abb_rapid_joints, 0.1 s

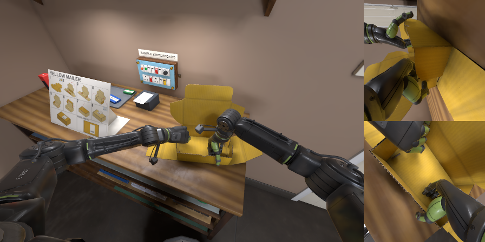R joints 65 21 -75 84 64 -87 39, 461 -57 34, -49 -16 -85, 80 30 -52, 54, tips 15 12 124, 21 81 126, 4 83 126, -13 82 122, -28 84 109. L joints 54 45 -78 100 34 -25 -31, 558 109 45, 77 5 -63, -5 100 1, 0, tips 17 -36 105, 19 -51 107, 7 -45 62, -10 -42 56, -22 -42 51. Torso joints 454. Base. Head 12 43. Camera 95 17 588, 71 15 -69, 20 -98 0
T_ROB_R: MoveAbsJ [65.1,20.7,-75.4,83.6,63.7,-87.4,39.3], vmax, fine, tool0;
T_ROB_R: g_MoveTo 54.3;
T_ROB_R: Set_thumb [15.1,12.2,124.3];
T_ROB_R: Set_index [20.9,80.6,126.0];
T_ROB_R: Set_middle [4.3,82.5,125.7];
T_ROB_R: Set_ring [-12.7,82.2,122.0];
T_ROB_R: Set_little [-27.8,83.8,109.2];
T_ROB_L: MoveAbsJ [53.8,45.1,-77.7,100.4,34.3,-25.3,-30.9], vmax, fine, tool0;
T_ROB_L: g_MoveTo 0.0;
T_ROB_L: Set_thumb [17.0,-36.3,105.0];
T_ROB_L: Set_index [19.3,-50.7,107.2];
T_ROB_L: Set_middle [6.5,-45.2,62.4];
T_ROB_L: Set_ring [-10.3,-42.1,56.0];
T_ROB_L: Set_little [-21.8,-41.7,51.0];
Set_torso [453.7];
Set_base [0.0,0.0,0.0];
Set_head [11.6,43.5];

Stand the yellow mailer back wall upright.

T_ROB_R: MoveAbsJ [64.5,20.1,-76.0,81.5,63.8,-87.0,38.4], vmax, fine, tool0;
T_ROB_R: g_MoveTo 72.8;
T_ROB_R: Set_index [22.8,103.0,123.1];
T_ROB_R: Set_middle [3.9,97.0,127.0];
T_ROB_R: Set_little [-27.7,84.0,109.2];
T_ROB_L: MoveAbsJ [53.2,44.7,-78.2,99.1,34.3,-24.4,-31.3], vmax, fine, tool0;
T_ROB_L: Set_thumb [19.4,-50.9,97.5];
T_ROB_L: Set_index [22.5,-38.3,98.3];
T_ROB_L: Set_middle [6.5,-45.1,62.7];
T_ROB_L: Set_ring [-10.5,-42.3,55.6];
T_ROB_L: Set_little [-21.1,-40.9,51.6];
Set_base [0.1,0.2,0.0];
